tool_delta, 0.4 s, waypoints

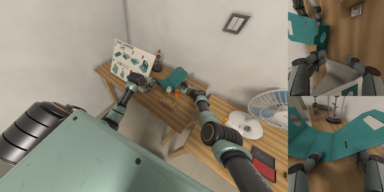R 281 615 560, -35 45 82, 86 -19 47, 70, tips 0 -44 146, 12 43 147, -12 43 147. L 67 576 515, 48 76 43, -57 64 -51, 50, tips 0 34 146, 12 -33 147, -12 -33 147. Base. Head 29 54. Camera 638, 0 81 59, 100 0 0

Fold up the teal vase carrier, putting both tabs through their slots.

R491497503499498498501t500499500i500500500m500500500 L507468523500507508501t500500500i500500500m500499500
